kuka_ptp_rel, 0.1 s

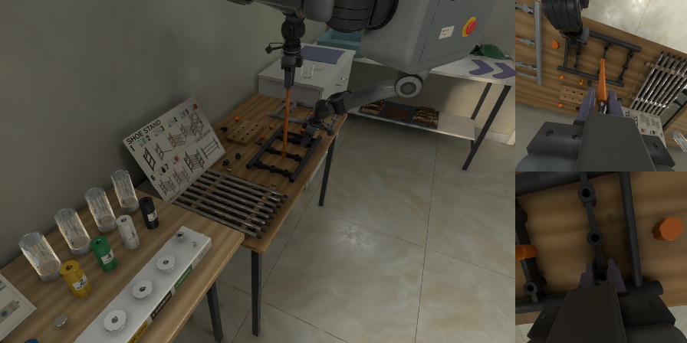R joints 13 5 -38 57 -13 -46 19, 454 -51 20, 27 16 -95, 51 -86 0, 25. L joints 94 23 -109 104 -71 -2 27, 437 89 361, 1 0 -100, -59 81 -1, 24. Torso joints 624. Base. Camera -514 846 862, 66 -42 -62, -54 -84 0

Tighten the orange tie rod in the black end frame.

R: PTP_REL {A1 -0.05, A2 0.02, A3 0.00, A4 0.12, A5 -0.01, A6 -0.07, A7 0.02}
R: GRIP(0.0)
L: PTP_REL {A1 -0.24, A2 0.23, A3 0.37, A4 0.06, A5 -0.22, A6 -0.05, A7 12.31}
